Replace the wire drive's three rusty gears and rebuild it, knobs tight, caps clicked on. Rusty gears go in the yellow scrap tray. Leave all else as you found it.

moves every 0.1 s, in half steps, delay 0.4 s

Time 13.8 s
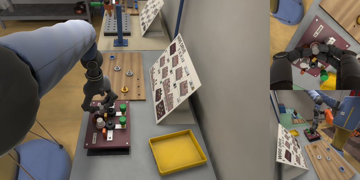C545 R462655379500600500582500558014t500481658i515517660m485517660e458528279

R498498502500406500500i500494497m500494497
R498498502500406500500t500508496i500493497e498494500
R498498502500406500500
R498498502500406498500i500492496m500493496e498494500
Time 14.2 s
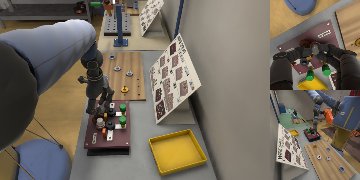C545 R462655379500600500538500592013t500481658i515517660m485517660e458527280

R498498502500406498500t500509495e496490500
R496498502500404500500
R496498502500406500500e498496500
R496498500500406500500t500510495i500491496m500492496e496490502
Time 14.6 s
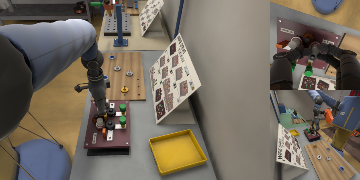C545 R462655379500600500467500595013t500481658i515517660m485517660e457524280

R496498500500406500500
R496498500500406500500t500511494i500490495m500491495e496494500
R496498500500404500500
R496498500500406500500e498492502
